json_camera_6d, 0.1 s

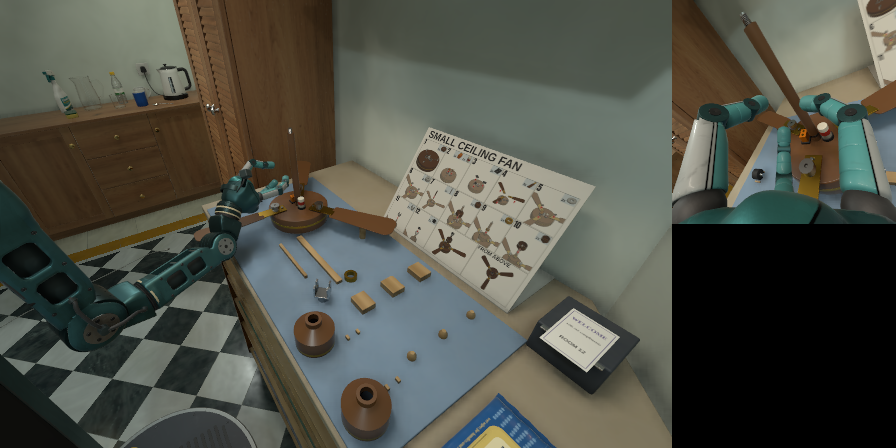R -161 -126 851, 60 -51 62, 43 86 28, 43, tips 0 -30 153, 26 15 152, -26 15 152. Base. Camera 566, -2 -81 -58
{"arm": {"position": [-0.161, -0.126, 0.851], "rotation": [0.672, -0.095, -0.734, 0.432, 0.856, 0.285], "gripper": 0.043, "thumb": [0.000, -0.030, 0.153], "index": [0.026, 0.015, 0.152], "middle": [-0.026, 0.015, 0.152]}, "base": [0.000, 0.000, 0.000]}

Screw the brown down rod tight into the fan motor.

{"arm": {"position": [-0.162, -0.132, 0.847], "rotation": [0.672, -0.094, -0.735, 0.432, 0.856, 0.285], "gripper": 0.043, "thumb": [0.000, -0.030, 0.153], "index": [0.026, 0.015, 0.152], "middle": [-0.025, 0.015, 0.152]}, "base": [0.000, 0.000, 0.000]}
